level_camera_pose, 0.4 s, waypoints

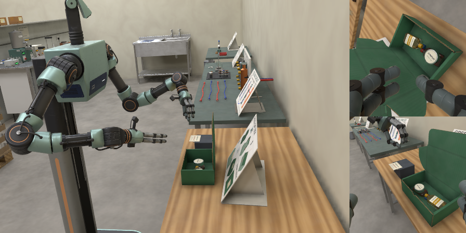R -147 536 1336, 57 33 76, 80 1 -60, 126, tips 0 -75 146, 12 74 147, -12 74 147. L 36 561 1623, 17 72 -67, -30 68 66, 20, tips 0 19 146, 12 -18 146, -12 -18 147. Base. Camera 1599, -2 32 95, 100 7 0
R463634584557533576580501440126t500500500i500500500m500500500 L509640656517572433470568566020t500500500i500500500m500500500 B500500500

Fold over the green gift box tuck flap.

R472634583556530577581499441110t500512500i500488500m500488500 L515639656513566426449568552020
